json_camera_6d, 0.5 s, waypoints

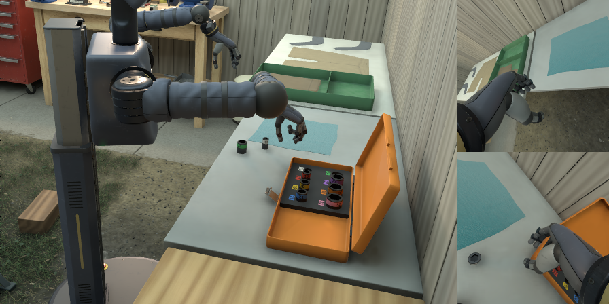R 199 -45 1582, -5 90 44, 100 1 10, 33, tips 15 23 124, 24 71 125, 6 71 125, -10 40 66, -21 39 60. L -11 -348 1902, -4 90 43, -97 7 -24, 60, tips 15 -9 124, 21 -84 126, 4 -85 125, -12 -85 122, -28 -87 109. Base. Camera 726, 5 -90 -44
{"right": {"position": [0.199, -0.045, 1.582], "rotation": [-0.083, -0.446, 0.891, 0.995, 0.010, 0.097], "gripper": 0.033, "thumb": [0.015, 0.023, 0.124], "index": [0.024, 0.071, 0.125], "middle": [0.006, 0.071, 0.125], "ring": [-0.010, 0.040, 0.066], "little": [-0.021, 0.039, 0.060]}, "left": {"position": [-0.011, -0.348, 1.902], "rotation": [0.242, 0.432, -0.869, -0.969, 0.067, -0.237], "gripper": 0.060, "thumb": [0.015, -0.009, 0.124], "index": [0.021, -0.084, 0.126], "middle": [0.004, -0.085, 0.125], "ring": [-0.012, -0.085, 0.122], "little": [-0.028, -0.087, 0.109]}, "base": [0.000, 0.000, 0.000]}

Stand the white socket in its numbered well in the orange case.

{"right": {"position": [0.135, -0.076, 1.664], "rotation": [-0.084, -0.445, 0.892, 0.995, 0.009, 0.098], "gripper": 0.034, "thumb": [0.015, 0.023, 0.124], "index": [0.023, 0.071, 0.125], "middle": [0.006, 0.071, 0.125], "ring": [-0.010, 0.040, 0.066], "little": [-0.021, 0.039, 0.059]}, "left": {"position": [-0.013, -0.348, 1.904], "rotation": [0.242, 0.430, -0.870, -0.969, 0.067, -0.237], "gripper": 0.060, "thumb": [0.015, -0.009, 0.124], "index": [0.021, -0.084, 0.126], "middle": [0.004, -0.084, 0.125], "ring": [-0.012, -0.085, 0.122], "little": [-0.027, -0.086, 0.109]}, "base": [0.000, 0.000, 0.000]}
